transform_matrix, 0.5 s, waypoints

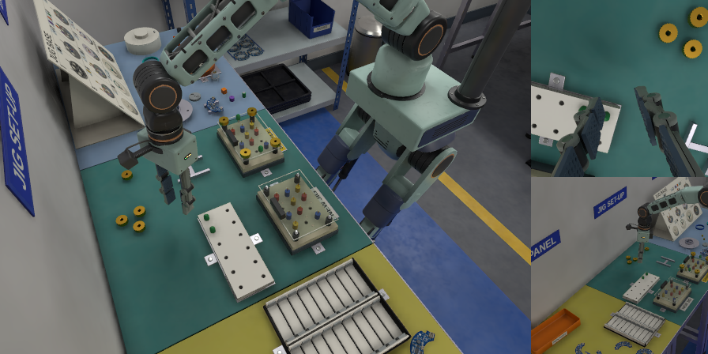R 655 21 112, 8 5 -100, 47 -88 -1, 40. Base. Camera 724 527 756, -32 -56 -77, -87 49 0
matrix: 0.880 0.468 0.082 0.655 0.466 -0.884 0.051 0.021 0.096 -0.007 -0.995 0.112; gripper: 0.040
base: 0.000 0.000 0.000

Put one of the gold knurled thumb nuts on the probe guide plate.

matrix: 0.733 0.671 0.111 0.748 0.662 -0.741 0.109 -0.028 0.155 -0.006 -0.988 0.085
